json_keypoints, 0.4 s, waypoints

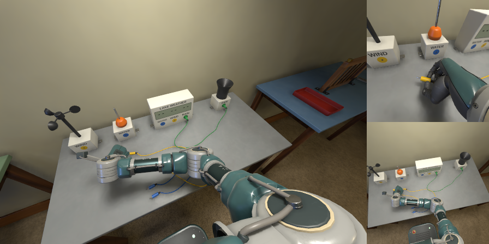R 551 157 37, 29 42 -86, 82 -58 -1, 2, tips 18 34 106, 19 58 107, 7 45 64, -10 41 57, -22 42 52. Base. Head -24 48. Camera 126 -33 647, 61 -27 -74, -41 -91 0
{"arm": {"points": [515.3, 106.6, 139.5, 541.6, 163.7, 36.7, 559.5, 151.1, 36.6], "thumb": [17.6, 34.4, 105.9], "index": [18.5, 57.6, 107.4], "middle": [6.6, 44.9, 63.6], "ring": [-10.1, 41.3, 57.3], "little": [-21.6, 41.6, 51.9]}, "base": [0.0, 0.0, 0.000], "head": [-0.418, 0.835]}

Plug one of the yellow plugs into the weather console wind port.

{"arm": {"points": [511.8, 67.0, 141.6, 545.7, 119.7, 38.8, 560.4, 106.2, 38.7], "thumb": [17.9, 37.8, 104.3], "index": [18.9, 54.3, 105.8], "middle": [6.6, 44.3, 64.1], "ring": [-10.1, 43.3, 56.3], "little": [-21.2, 41.3, 52.0]}, "base": [0.1, 0.0, 0.001]}
